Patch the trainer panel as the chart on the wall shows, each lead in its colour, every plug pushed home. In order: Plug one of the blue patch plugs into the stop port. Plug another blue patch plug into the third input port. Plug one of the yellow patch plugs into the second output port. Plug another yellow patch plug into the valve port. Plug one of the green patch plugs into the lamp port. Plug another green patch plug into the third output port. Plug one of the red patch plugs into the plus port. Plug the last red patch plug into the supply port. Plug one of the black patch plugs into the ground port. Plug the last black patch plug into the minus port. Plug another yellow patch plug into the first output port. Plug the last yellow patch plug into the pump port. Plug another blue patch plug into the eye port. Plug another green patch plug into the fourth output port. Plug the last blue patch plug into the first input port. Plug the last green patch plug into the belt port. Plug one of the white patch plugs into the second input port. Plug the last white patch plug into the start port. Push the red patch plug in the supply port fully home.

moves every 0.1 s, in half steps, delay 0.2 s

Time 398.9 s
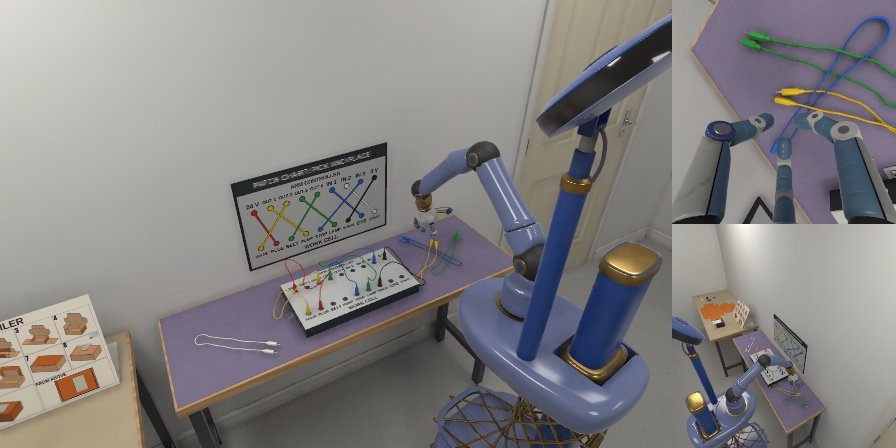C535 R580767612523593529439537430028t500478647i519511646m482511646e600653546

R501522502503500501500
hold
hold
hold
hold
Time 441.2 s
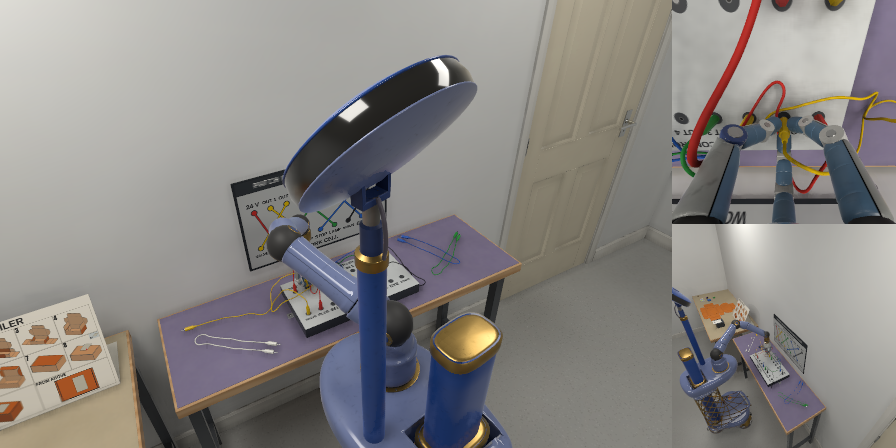C535 R455771549500600500400500509008t500488647i510507647m489506647e454671476

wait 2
Rt500507497i491494495m508495496
Rt500501498i497498497m502499498
R500500500t500494499i504502499m496502499
Rt500492500i507503500m494504500
Rt500492500i507503500m493504500
Rt500496500m495503501
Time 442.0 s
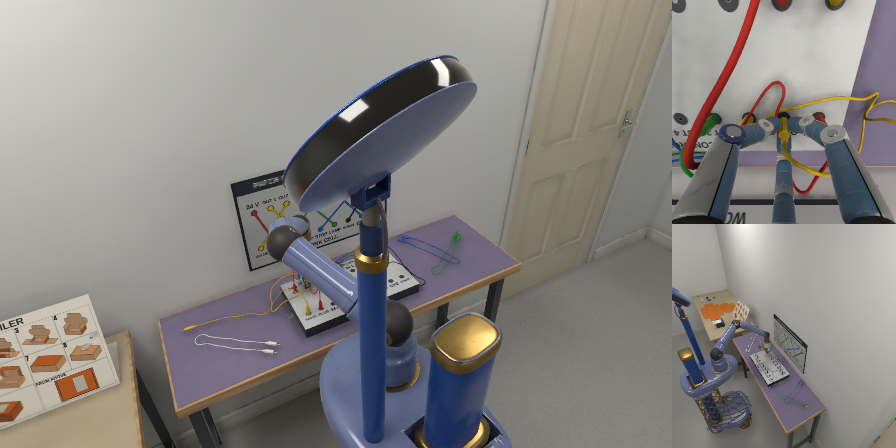C535 R455771549500600500400500509011t500487646i511507646m488507646e454672476

Ri502501500m498501500
hold
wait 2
R500494500
R500488500
R500482500t500500501
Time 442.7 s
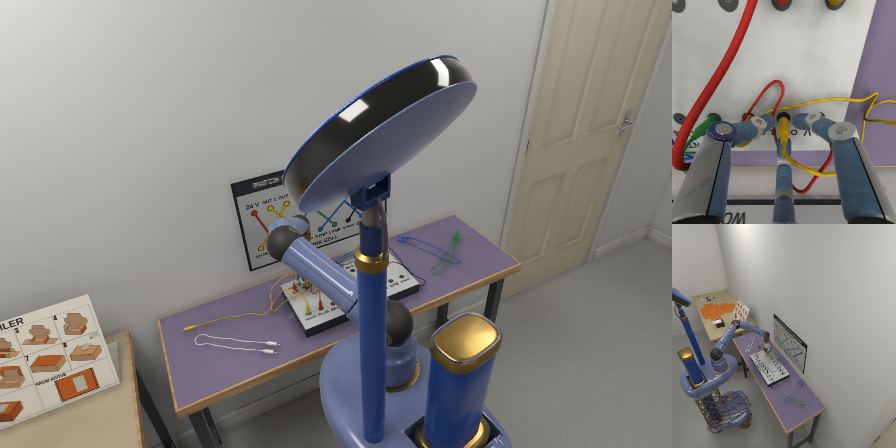C535 R455771549500600500400500509024t500480646i518510646m483510646e454672476

R502478499
R502482499
hold
hold
hold
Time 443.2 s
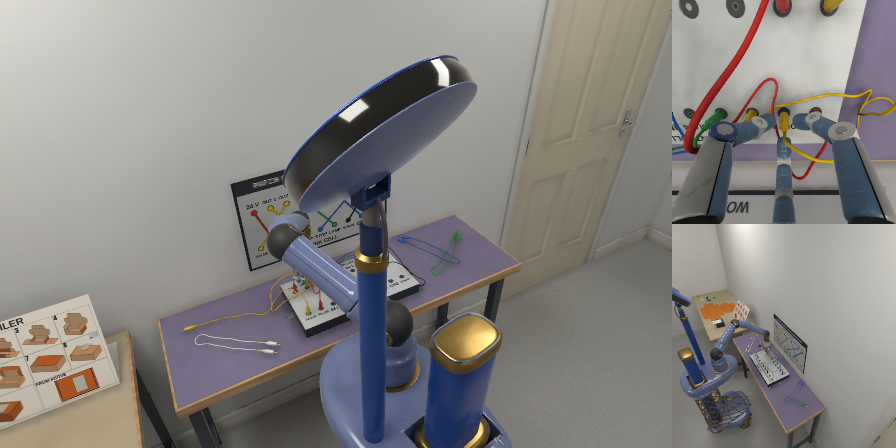C535 R455767549500600500400500509024t500480647i518510646m483510646e455669475

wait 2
R498498501t500506499i496498500m503498500
R496496502
Rt500506499i496498500m503498500
Rt500505500i496498500m504498500
R500500500i496498500m504498500
Rt500504500i496497500m504498500
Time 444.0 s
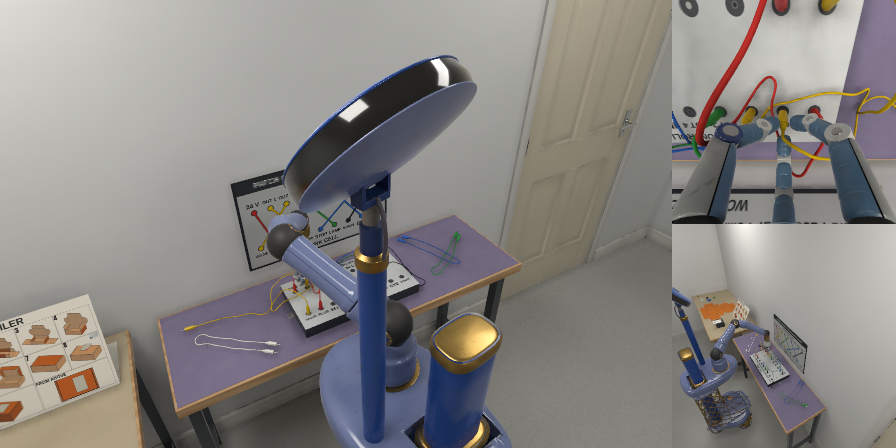C535 R455766549500600500400500509015t500486646i514508647m485508646e455669475

R500502500t500504500i495497500m504498500
Rt500504500i495497500m504498500
R500504500t500499500i497499500m504498500
R501506502t500501499i497499498m501499499
R501512502t500507496i490495494m508495495
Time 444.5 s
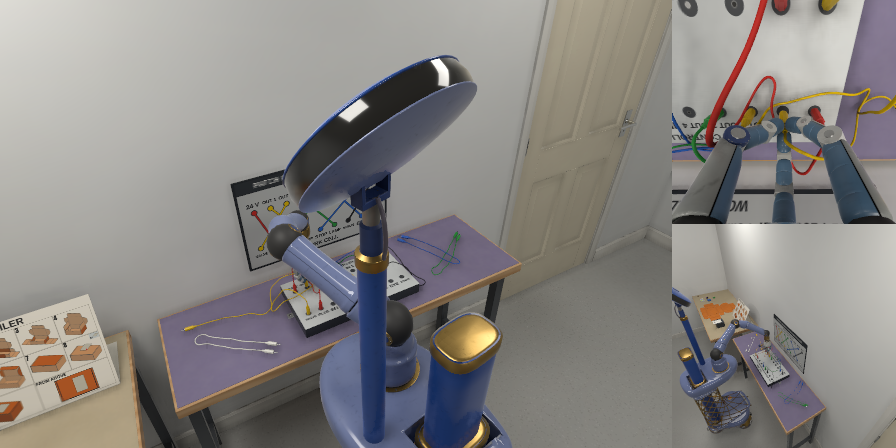C535 R455766549500600500400500509004t500491647i509505648m490506647e455670475

R502516499t500513494i484491490m514492491
R502520499t500515492i481489487m518490488
R500524500i482489488
R498522501
Rm517490489
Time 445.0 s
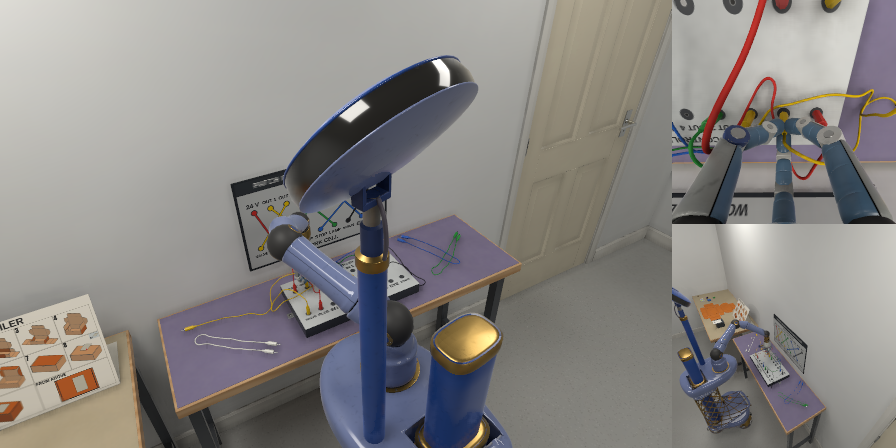C535 R455768549500600500400500509002t500492646i507504646m491505646e455670476

Rt500513494i484491490m516491491
Rt500509496i489494494m511494494
Rt500506498i493496497m507497497
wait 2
R498510501t500504498i494496497m506497497
R498506501t500497499i500500499m500500499
R498506501t500490500i508505500m493504500
R500502500t500488500i510506500m491506500
R500498500t500488501i511507501m491506501
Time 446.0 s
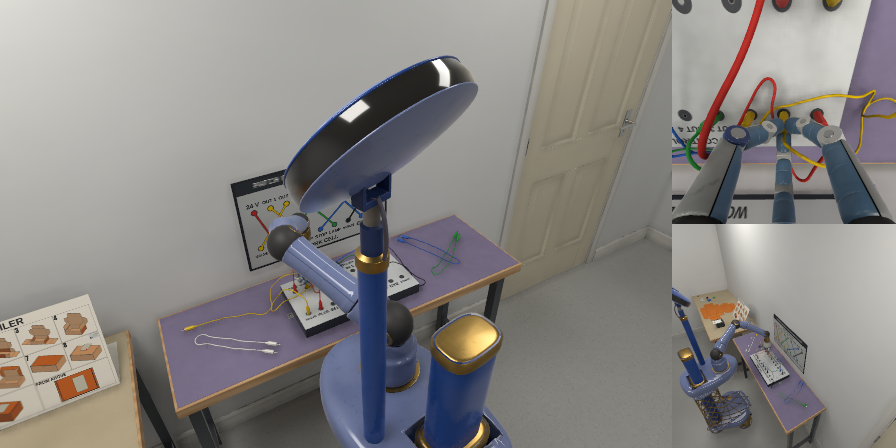C535 R455769549500600500400500509003t500491647i508504646m491505646e454671476

R500490500t500494500i506504501m495503501
R500480500t500499500i502501500
R500468500
R500454500
R501442497
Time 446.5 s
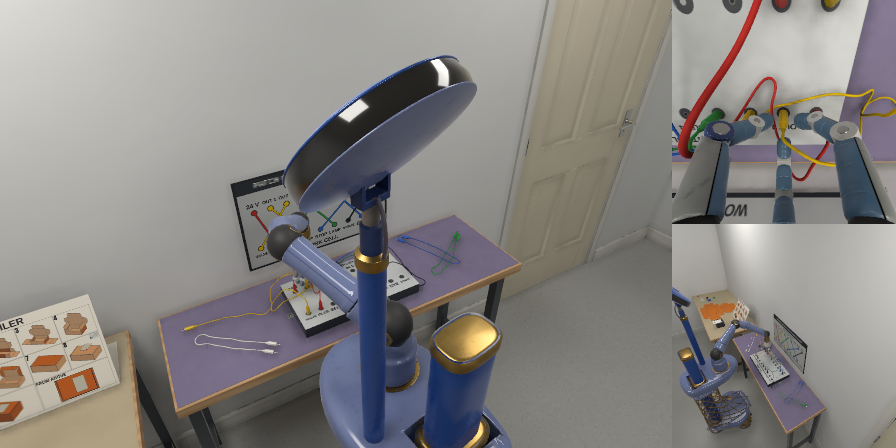C535 R455767549500600500400500509028t500478646i519511647m482511647e455670476

R507436483
R515438468
R518438460
R520438459
R520438459
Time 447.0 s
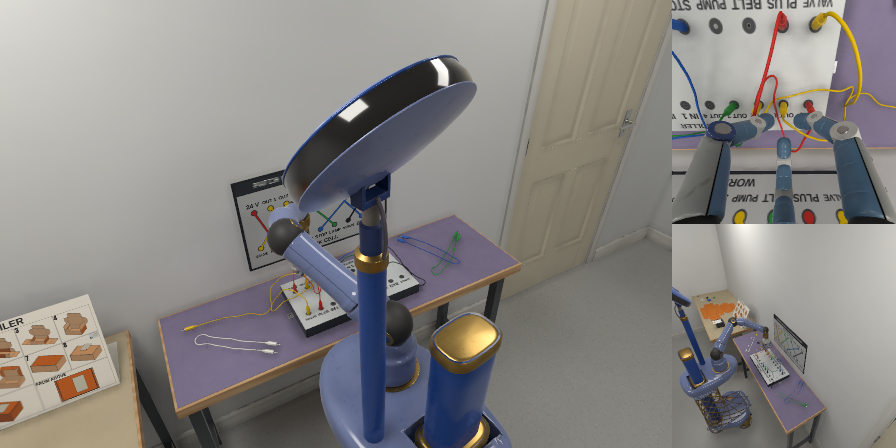C535 R456753546500600500400500509027t500479646i519510646m481511647e457661470

R517442462
R511464477
R504486491
hold
hold
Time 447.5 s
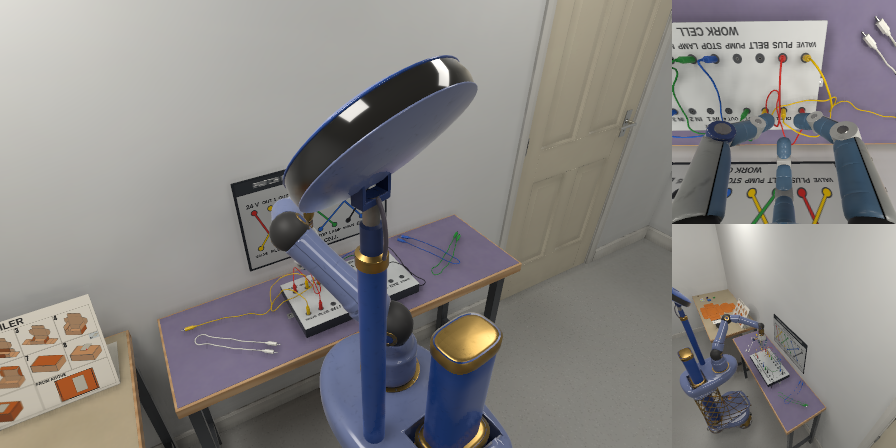C535 R461739536499600501400499509027t500479646i519510646m481511647e461650459

hold
R498502501
R489504501502498504500
R474510502504496512500
R455514505506494521500
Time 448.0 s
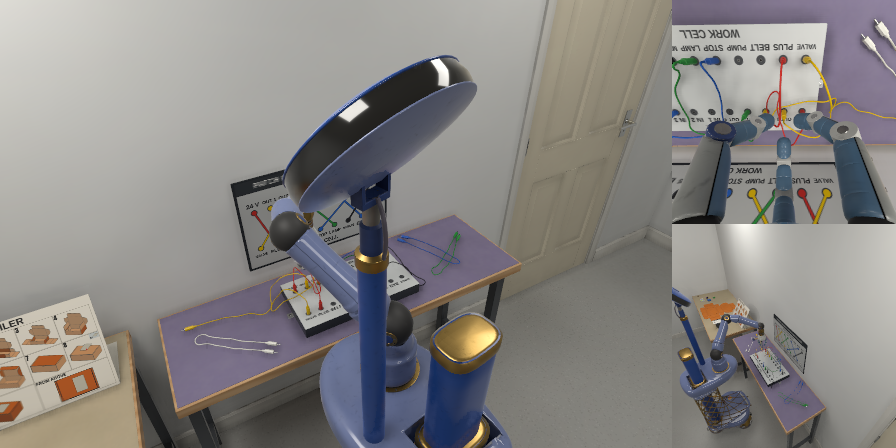C535 R461738536500600500400500509027t500479646i519510646m481511647e461650459

R437518505508494530500
R423518507512494537500
R411514509517496543500
R404506510521498546500
R404500510523504546500
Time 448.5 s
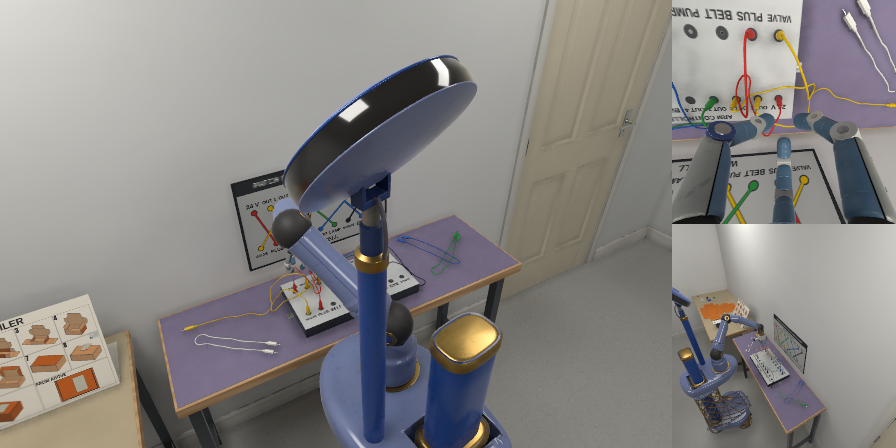C535 R447742537480598505402480504027t500479646i519510646m481511647e463648460

R412494513524512544500
R427492510524520539500e526478498
R445492505522526531500e530474498
R469496500518534522500e532474497
R494506496512542510500e530476496
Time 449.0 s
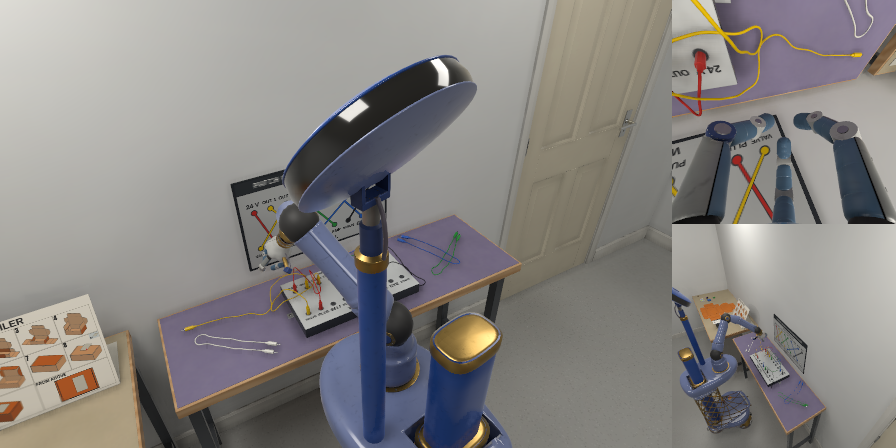C535 R423742541447580526417444502027t500479646i519510646m481511647e468644460

R520516508504554496500e522484500
R541518533499566485500e511496508
R553512552495574480500e496508515
R556506548490576480500e488516521
R551502530485574483500e487518522
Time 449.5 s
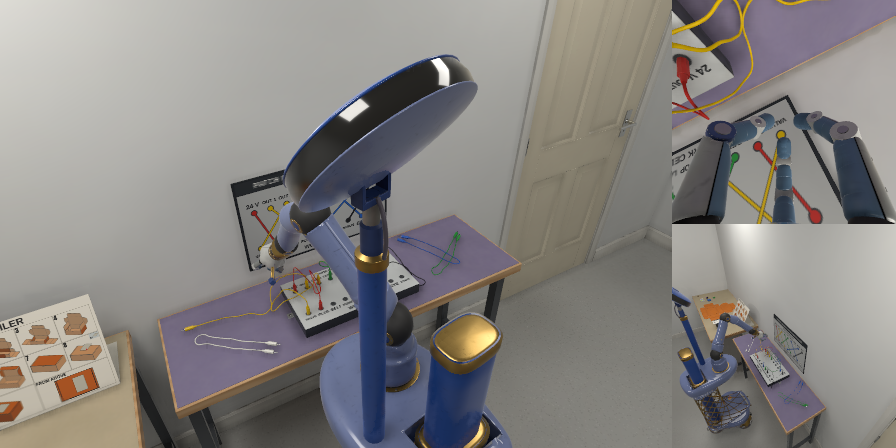C535 R423744545461575554426440530027t500479646i519510646m481511647e475639461

R538502504479570488500
R515502472472566494500
R485498438463560503500
R451492411456550511500
R430484396454540516500
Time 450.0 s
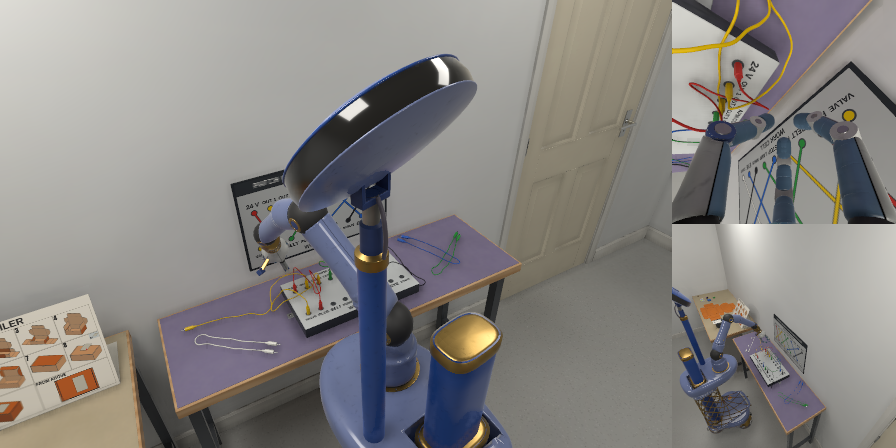C535 R435746549506586550454458578027t500479646i519510646m481511647e472643466

R423476395455528518500
R428472406460520518500
R443472426468514516500
R457478445477508512500
R475486468486504507500
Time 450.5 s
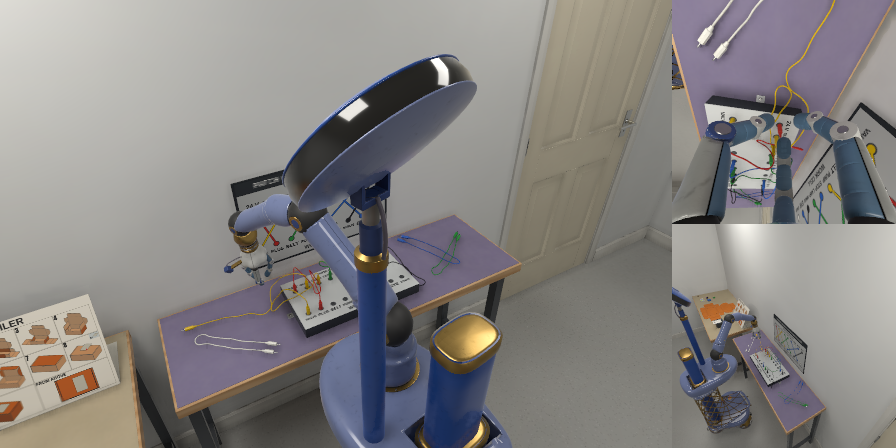C535 R421742525506599515485486598027t500479646i519510646m481511647e472644468

R489494487
R497498499
hold
hold
R480510505496516509500
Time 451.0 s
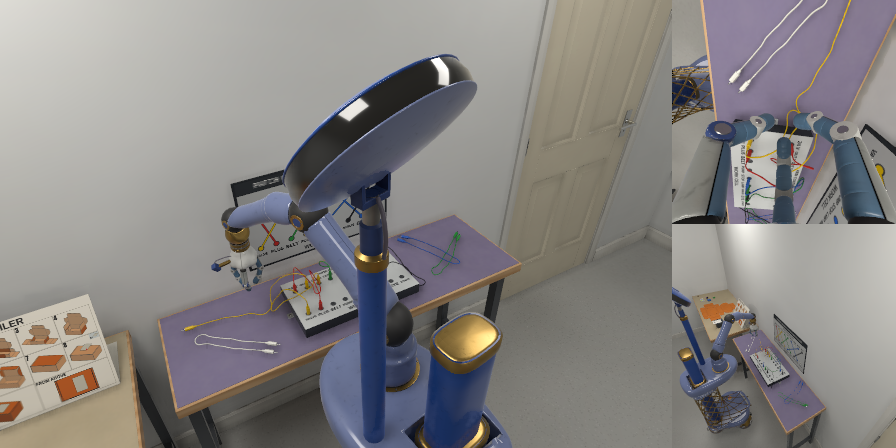C535 R413738514500600500491500600027t500479646i519510646m481511647e473644468

R459522507491532518500
R447526511489542523500
R443522511487548527500
R443518511485548528500
R444516513482548527500
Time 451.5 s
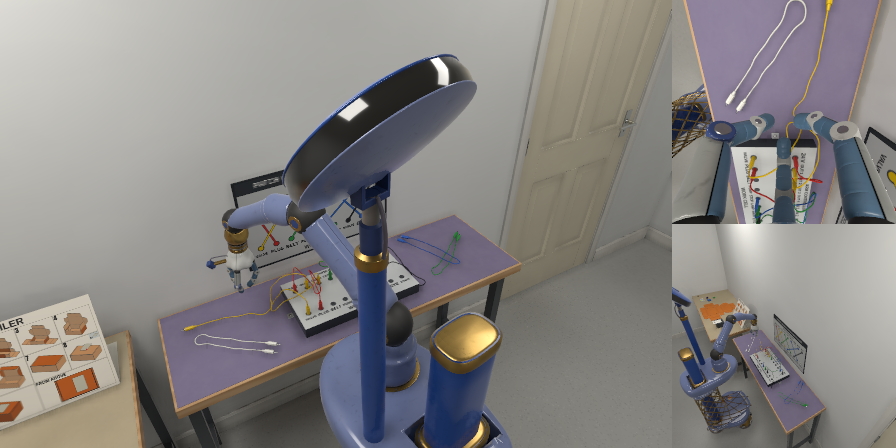C535 R406742515490599496510505599027t500479646i519510646m481511647e471647471

R443514511479546526500
R443514511478548527500
R444516513475546526500
R445518510472544525500
R449522510470542524500
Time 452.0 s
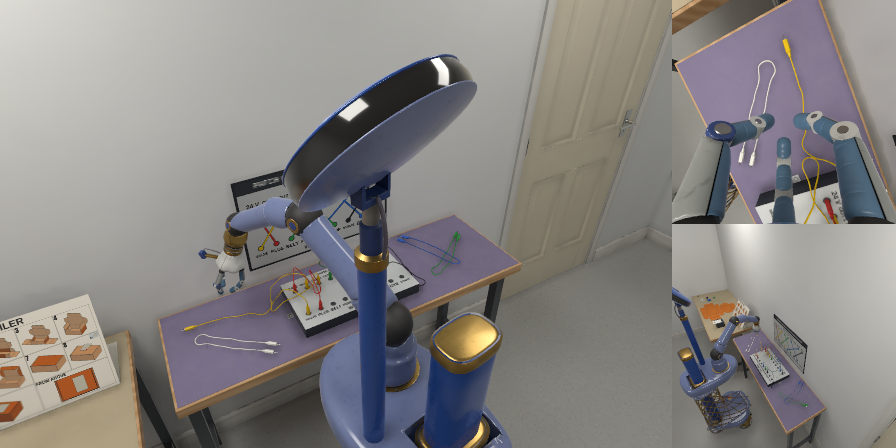C535 R390746518465593489547527584027t500479646i519510646m481511647e469653478

R450526507469542522500
R450536507466542521500
R450548507464540522500
R452572502464536522500
R457590499465532520500
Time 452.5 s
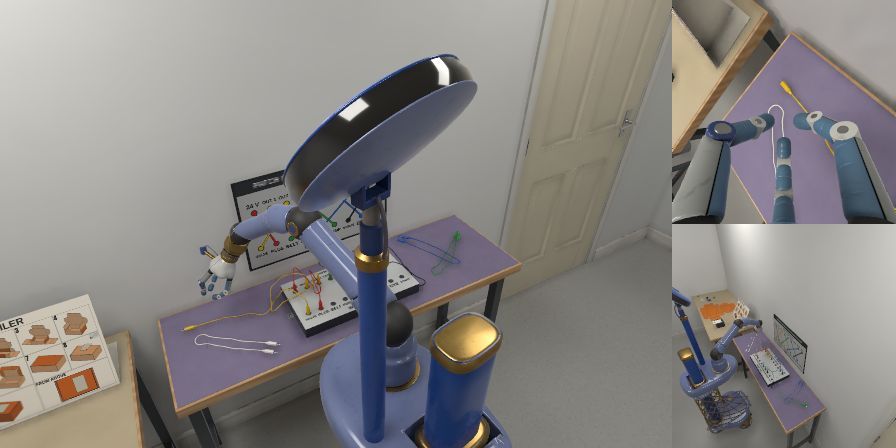C535 R377751520445582484564554554027t500479646i519510646m481511647e468663486

R468590498476522514500
R477576498488510508500
R485556496
R489540496
R497520499
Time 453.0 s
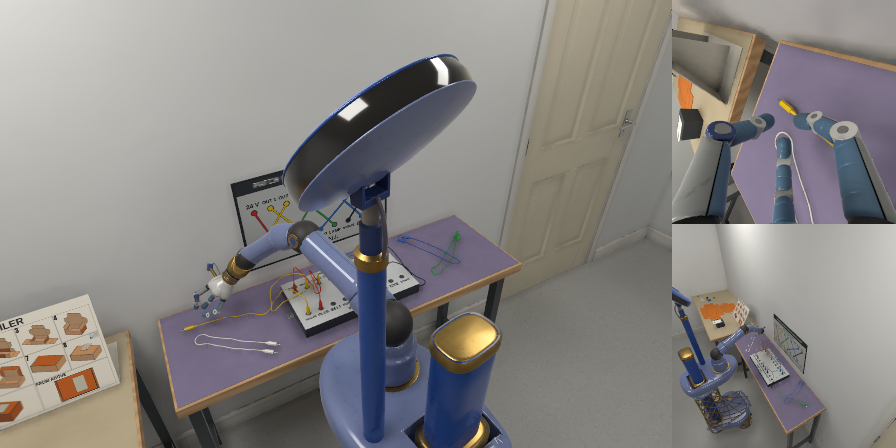C535 R365772520429567479565574519027t500479646i519510646m481511647e465683496

R500506500
hold
hold
hold
hold
R479506490
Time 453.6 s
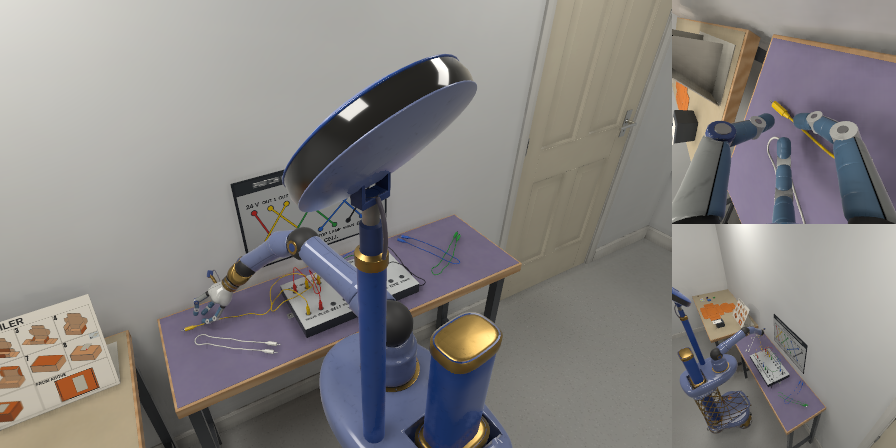C535 R364777519429567479564574518027t500479646i519510646m481511647e464688497

R457514481499498498500
R451524478501498497500
R460528482502498499500
R474530488
R486526494
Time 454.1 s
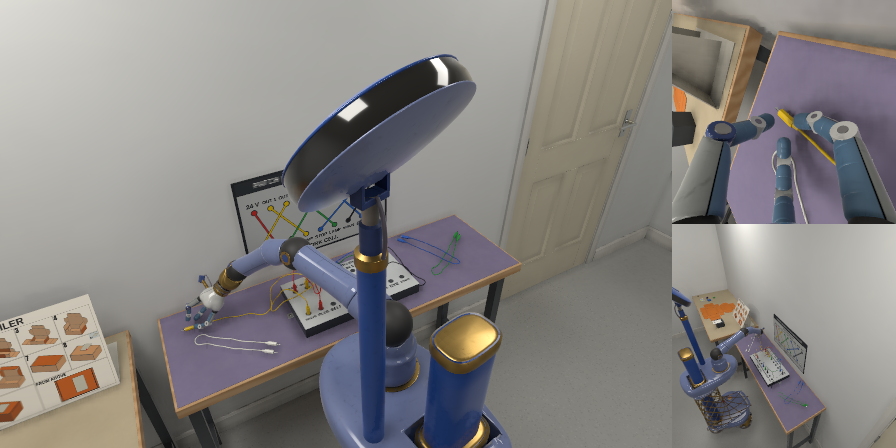C535 R356781516430568478565573519027t500479646i519510646m481511647e459694493

R495516498
hold
Ri500501501
Ri500502501
Rm500503500
Ri501503501m500503501
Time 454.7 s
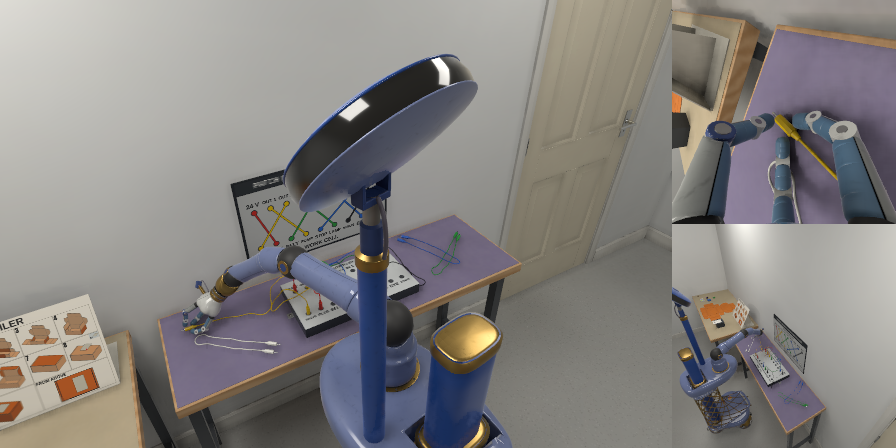C535 R354785515430568478565574520025t500479646i518509646m481509646e456700491

Rm500504501
hold
Rt500502500i499501501m503502501
R500504500t500505500i496499500m504499500
R498506501m505499500
Rt500505500i495499500m505499500
R500506500t500505500i496499500m505499500
R500506500m505499500
Rt500501500i498501500m502501500
Rt500503498i495499498m506499497
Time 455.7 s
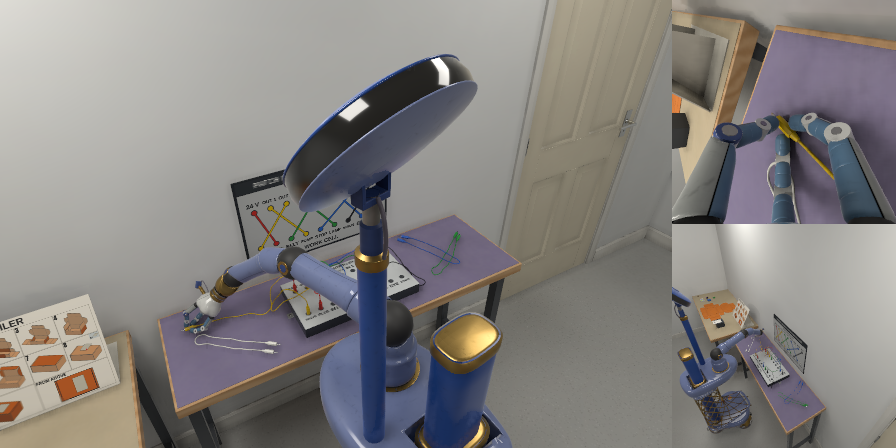C535 R353786515430568478565574520014t500485646i514506646m486506646e456701491

R499502498t500504498i493498497m508498496
R499494498t500505498i492497497m509498496
R499484498m508498497
R502470499i492498497
R501458502
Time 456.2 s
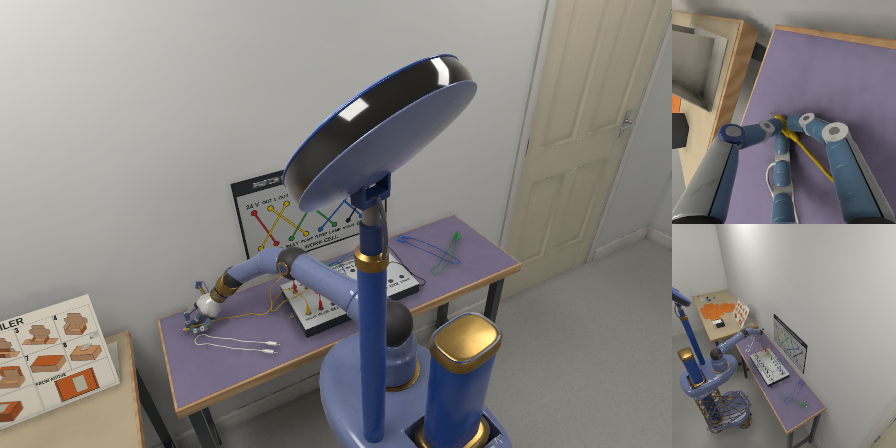C535 R353786515430568478565574520008t500490645i513505646m488504646e456701491

R501444502
R500436500
R500454500
R500482500
Rt500500499
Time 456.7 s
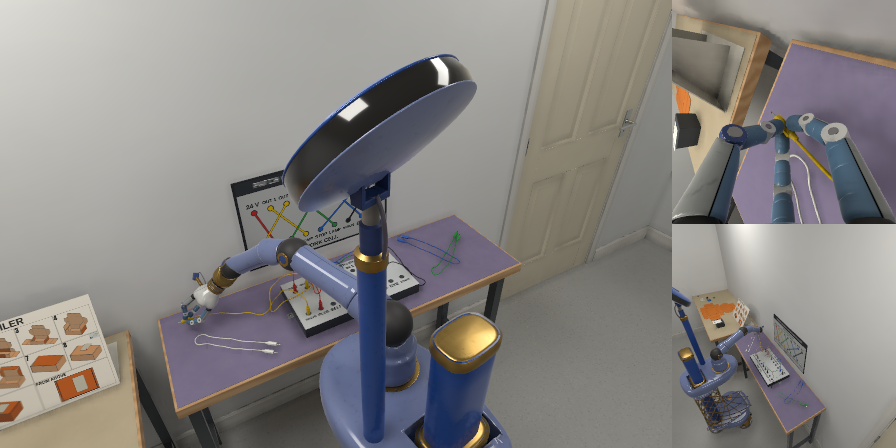C535 R353774515429568478565574520007t500491645i512505646m488504646e457691491

hold
R502492499m508499496
R503460501
R508422503503498501500t500501500m507498497
R526394503514488502500
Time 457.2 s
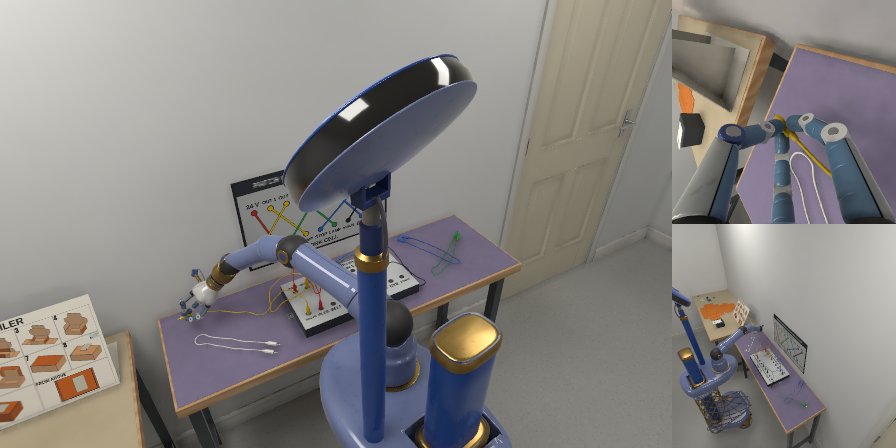C535 R353771515430568478565574520007t500491644i512505646m488504646e457689490

R547388504529478504500
R566406507538470505500m508499497
R583432510546466506500
R597454510547462505500
R608466511549460504500e579426496
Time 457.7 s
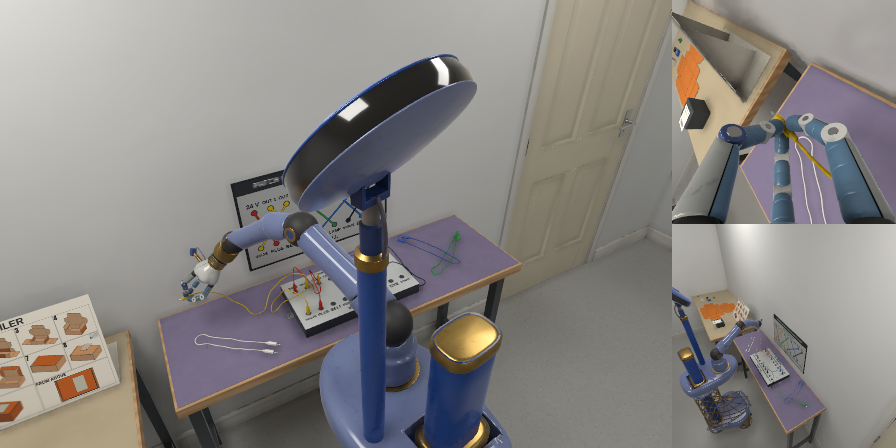C535 R362748516430569482558570541007t500491644i512504646m488504646e467667488

R617476511549458504500
R622482511548458503500
R625488513547460501500
R627492512547460501500
R630498513547458501500
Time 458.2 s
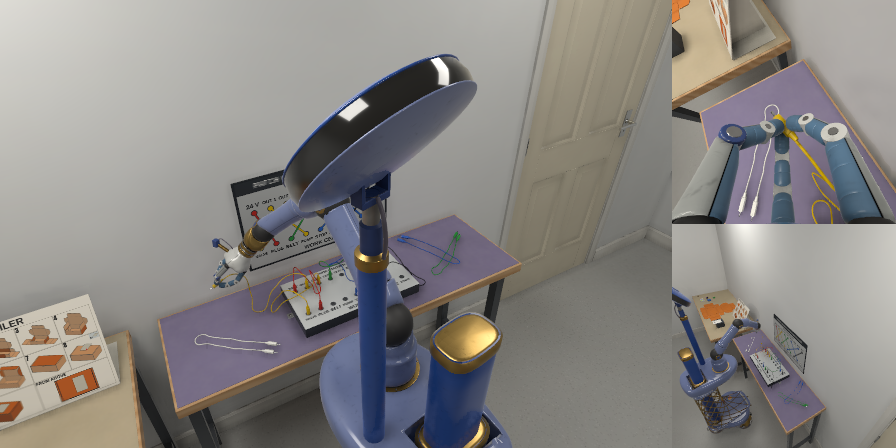C535 R390739519431571490533544583007t500491644i512504646m488504646e489648488

R632500514548458498500
R631502512547458496500
R629504512546460497500
R627508512546458497500
R630510513547458496500
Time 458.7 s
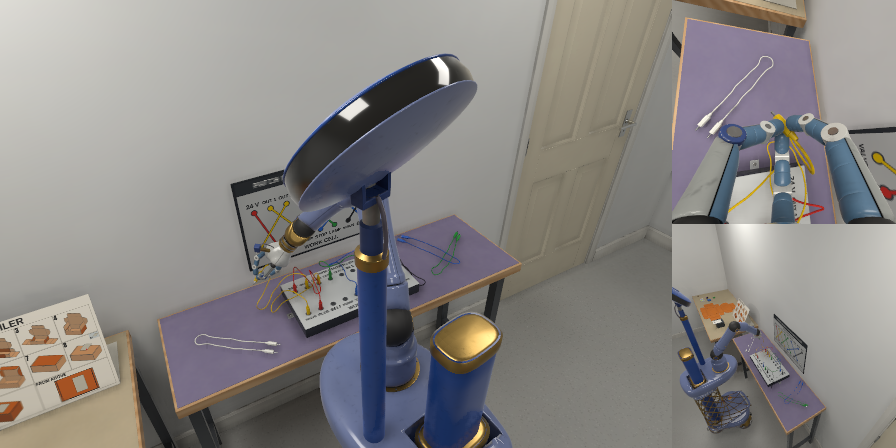C535 R421738523432574497503507600007t500491644i512504646m488504646e513638484

R627514512547458495500
R623516512546458493500
R615520512546458493500i493499497
R611522512546460493500
R606528510545460491500
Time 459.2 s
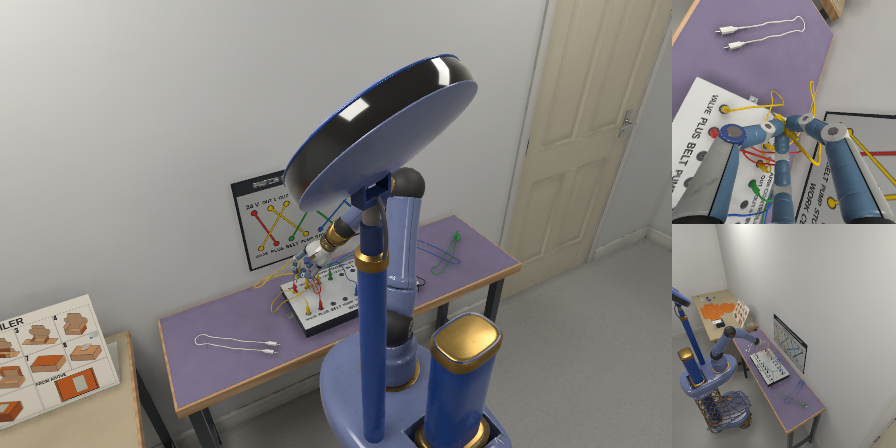C535 R457741527434575505464463585007t500491644i512504646m488504646e534636479

R598534509544458489500
R587546508544458489500
R575556507542460490500
R554568504536468491500
R535574503525478492500
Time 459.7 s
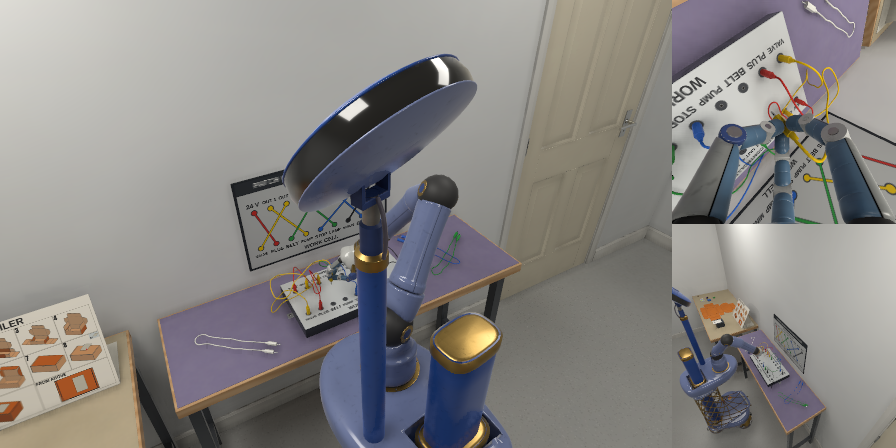C535 R483749529436576512435438545007t500491644i512505646m488504646e554641476

R516564501513488496500
R506546499
R502522499
R500506500
hold
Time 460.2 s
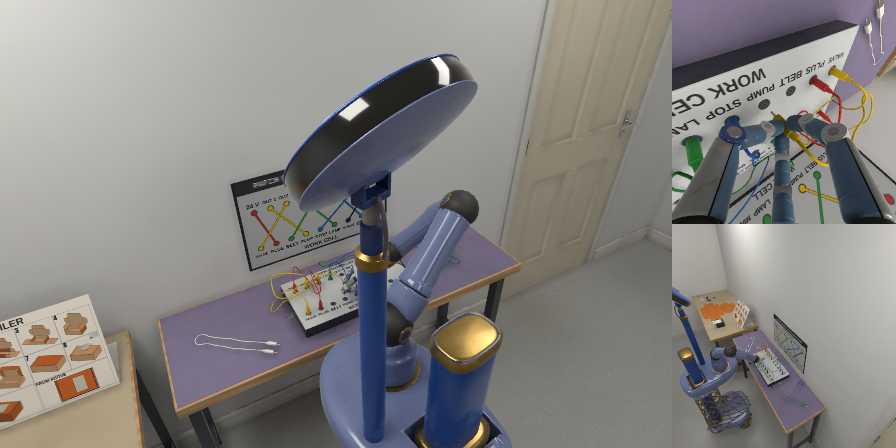C535 R492764530437576516427435519007t500491644i512505646m488504646e568656482

R500500500
hold
hold
Rm508500496
hold
hold
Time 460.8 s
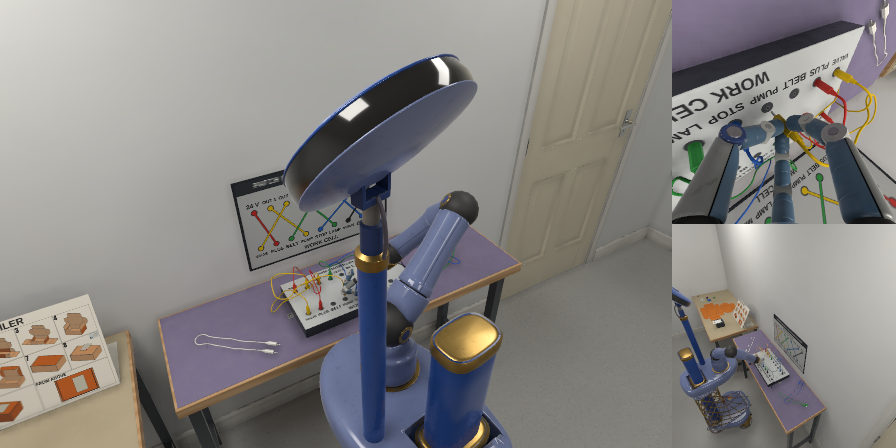C535 R492766530437576516427435520007t500491644i512505646m488504646e568656483

R503504501497500504500m508499497
R504508503495500507500
R504510504
R501508502
R500508500498500501500
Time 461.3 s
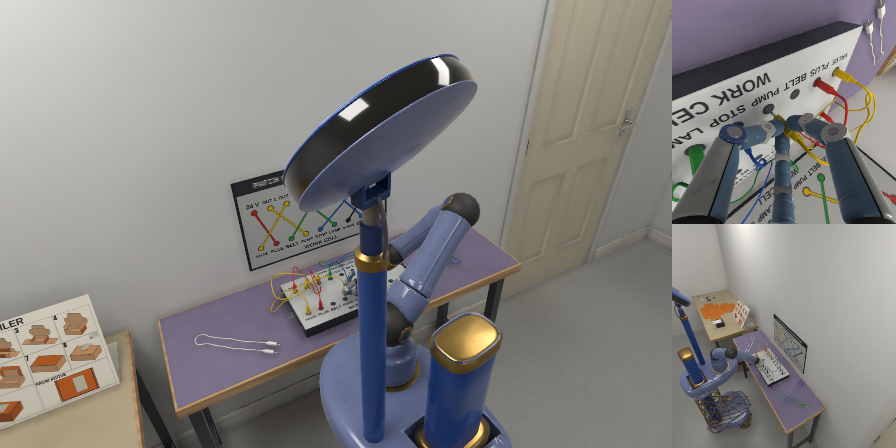C535 R492767531435574515429433521007t500491644i512505646m488505646e569658483

R500506500t500501499
R500506500
R500506500
Rt500501500
R500502500
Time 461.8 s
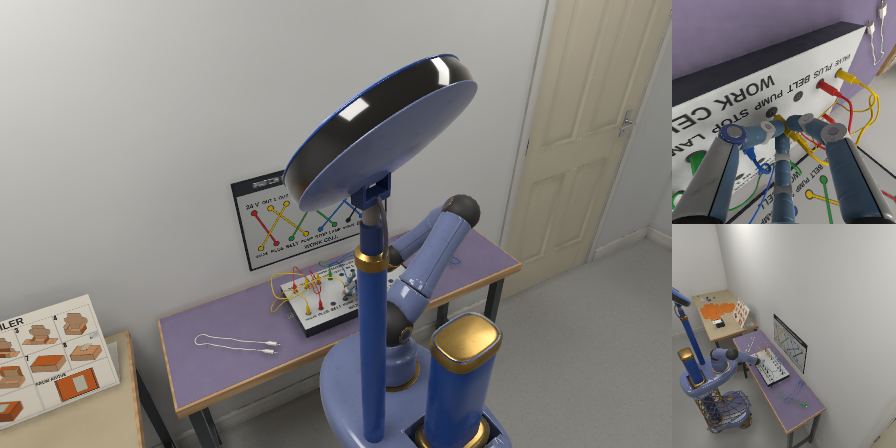C535 R492769531434574514429433522006t500492643i512505646m488505646e570660485

Rt500500501i493498497m507498497
hold
hold
R500502500t500503499i490496495m511496495
R500506500t500503498i489496494m511496494
R500508500
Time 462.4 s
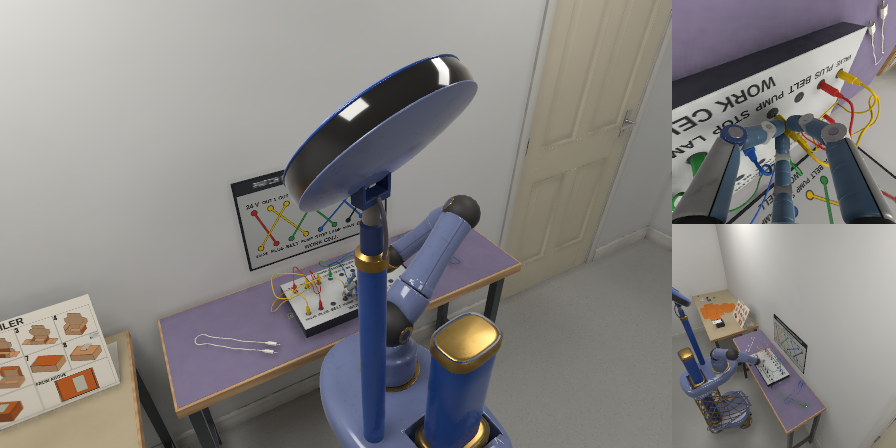C535 R493770531434574514429433522006t500492644i512505646m488505646e570661485

R500508500
R500506500t500502499i490497495m511496495
hold
hold
hold
